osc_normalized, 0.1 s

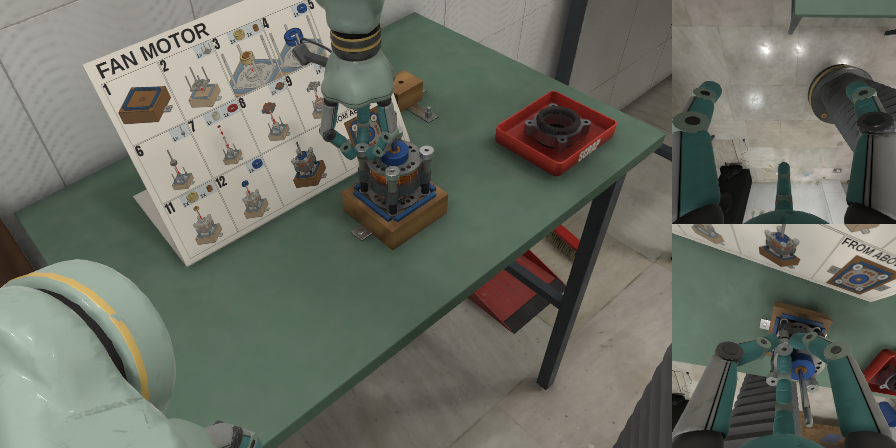R 617 -263 128, 0 0 -100, -72 -69 0, 17, tips 0 -16 147, 15 8 147, -14 8 147. L 539 290 231, 0 0 -100, 0 -100 0, 142, tips 0 82 147, 71 -41 147, -71 -41 147. Base. Camera 377 362 676, 29 -63 -72, -93 -35 -7

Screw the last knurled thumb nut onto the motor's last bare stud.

[0.004, -0.004, 0.000, -0.002, 0.001, -0.345, 1.00, 0.000, 0.012, -0.007, -0.011, -0.013, -0.006, 0.014, -0.005, -0.006, 0.000, 0.000, 0.000, 0.000, 0.000, 0.000, -1.00, 0.000, 0.000, 0.000, 0.000, 0.000, 0.000, 0.000, 0.000, 0.000, 0.000, 0.000, 0.000]
